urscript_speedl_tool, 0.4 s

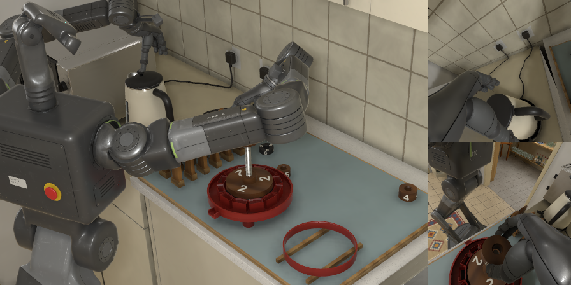R 19 953 1543, -13 91 -39, -94 1 34, 51, tips 15 13 124, 24 78 125, 6 79 125, -10 43 56, -22 42 51. L -239 898 1897, 0 100 0, -45 0 -89, 96, tips 15 12 123, 21 -106 124, 4 -106 125, -13 -107 122, -28 -104 102. Base. Camera 1186, -4 53 84, 100 7 0

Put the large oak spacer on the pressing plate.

speedl(in_tool([-0.059, 0.003, 0.132, 0.00, 0.00, 0.00]), a=5) # right
rq_move(160) # right
set_thumb([0.000, 0.000, 0.000]) # right
set_index([0.000, 0.000, 0.000]) # right
set_middle([0.000, 0.000, 0.000]) # right
set_ring([0.000, 0.000, 0.000]) # right
set_little([0.000, 0.000, 0.000]) # right
speedl(in_tool([0.000, 0.000, 0.000, 0.00, 0.00, 0.00]), a=5) # left
rq_move(0) # left
set_thumb([0.000, 0.000, 0.000]) # left
set_index([0.000, 0.000, 0.000]) # left
set_middle([0.000, 0.000, 0.000]) # left
set_ring([0.000, 0.000, 0.000]) # left
set_little([0.000, 0.000, 0.000]) # left
set_base([0.000, 0.000, 0.000])
